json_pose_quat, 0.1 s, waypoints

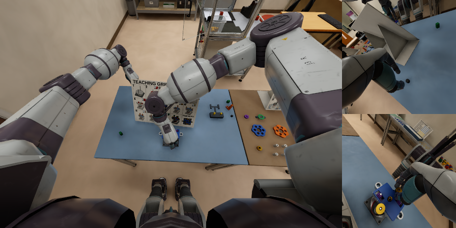R 296 3 122, 4 1 -100, -92 -39 -4, 13, tips 22 42 152, 34 75 154, 9 74 154. L 728 277 71, 0 -1 -100, 68 73 -1, 15, tips 21 -33 153, 23 -83 155, 9 -54 93. Base. Head 0 60. Camera 99 0 748, 50 0 -87, 0 -100 0
{"right": {"position": [0.296, 0.003, 0.122], "rotation": [0.014, -0.833, 0.553, -0.015], "gripper": 0.013, "thumb": [0.022, 0.042, 0.152], "index": [0.034, 0.075, 0.154], "middle": [0.009, 0.074, 0.154]}, "left": {"position": [0.728, 0.277, 0.071], "rotation": [0.001, -0.366, -0.931, 0.004], "gripper": 0.015, "thumb": [0.021, -0.033, 0.153], "index": [0.023, -0.083, 0.155], "middle": [0.009, -0.054, 0.093]}, "base": [0.000, 0.000, 0.000], "head": [-0.001, 1.051]}

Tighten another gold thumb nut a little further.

{"right": {"position": [0.302, 0.005, 0.123], "rotation": [0.014, -0.786, 0.618, -0.018], "gripper": 0.000, "thumb": [0.025, 0.075, 0.139], "index": [0.030, 0.056, 0.148], "middle": [0.008, 0.057, 0.146]}, "left": {"rotation": [0.001, -0.364, -0.931, 0.002], "index": [0.023, -0.083, 0.154]}, "head": [-0.007, 1.048]}
